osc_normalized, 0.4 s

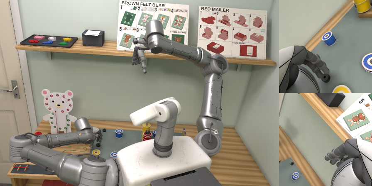R 532 -89 633, 0 0 -100, 100 0 0, 104, tips 9 -10 133, 25 112 135, 7 113 135, -11 113 131. L 645 115 92, 1 -1 -100, -75 66 -1, 64, tips 12 -11 134, 26 -91 136, 7 -91 135, -11 -43 71. Base. Camera -502 352 1058, 81 -36 -46, -37 -93 7

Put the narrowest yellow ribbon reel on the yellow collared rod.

[0.004, -0.003, -0.002, 0.000, 0.000, 0.000, -1.00, 0.000, 0.000, 0.000, 0.000, 0.000, 0.000, 0.000, 0.000, 0.000, 0.000, 0.000, 0.000, 0.001, 0.012, -0.148, 0.000, 0.000, 0.000, -0.23, 0.000, 0.000, 0.000, 0.000, 0.000, 0.000, 0.000, 0.000, 0.000, 0.000, 0.000, 0.000, 0.000, 0.000, 0.000]
